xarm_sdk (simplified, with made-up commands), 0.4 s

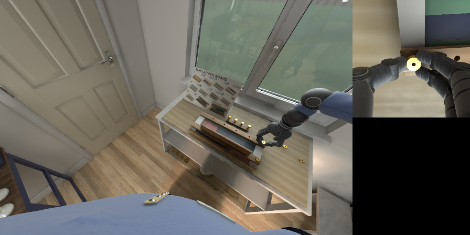R 618 -455 831, 1 1 -100, 51 86 1, 14, tips 0 -18 176, 15 18 177, -15 18 177. Base. Camera 130 10 1512, 63 15 -76, 23 -97 -1
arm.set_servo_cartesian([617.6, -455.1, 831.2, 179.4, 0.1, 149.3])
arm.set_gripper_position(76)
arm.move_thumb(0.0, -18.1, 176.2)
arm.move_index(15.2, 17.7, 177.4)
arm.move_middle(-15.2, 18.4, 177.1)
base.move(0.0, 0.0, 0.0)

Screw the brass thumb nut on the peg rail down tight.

arm.set_servo_cartesian([616.4, -454.3, 829.7, 179.5, 0.0, 104.8])
arm.set_gripper_position(0)
arm.move_thumb(0.0, -6.8, 171.9)
arm.move_index(15.2, 8.9, 174.4)
arm.move_middle(-15.2, 9.4, 174.2)
